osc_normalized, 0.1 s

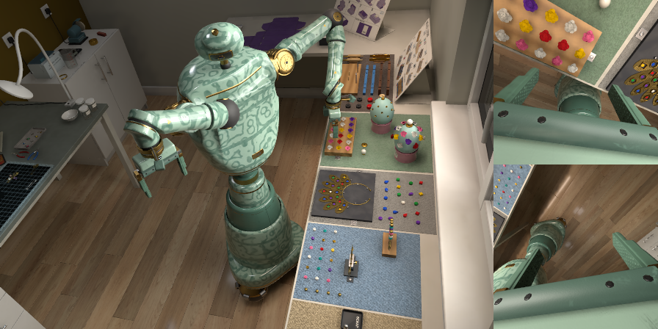R 362 -447 585, 0 0 -100, 0 -100 0, 110. L 178 407 157, 0 0 -100, 77 -64 0, 110. Base. Camera 1249 -662 1397, -64 35 -68, 60 78 -16

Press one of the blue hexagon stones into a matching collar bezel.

[0.000, 0.000, 0.000, 0.000, 0.000, 0.000, -1.00, 0.000, 0.000, 0.000, 0.000, 0.000, 0.000, -1.00, 0.087, -0.035, -0.026]
